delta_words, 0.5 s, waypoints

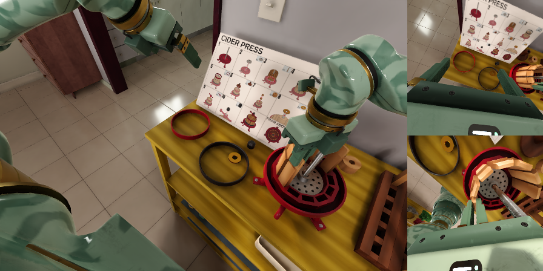R 208 349 238, 0 100 -1, 95 0 31, 7. L -66 200 416, 36 77 52, 83 0 -56, 110. Base. Camera 1331, 0 75 66, 100 0 0

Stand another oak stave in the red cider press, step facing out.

R down 6 away 1 tipaway 0 close 7 B500500500
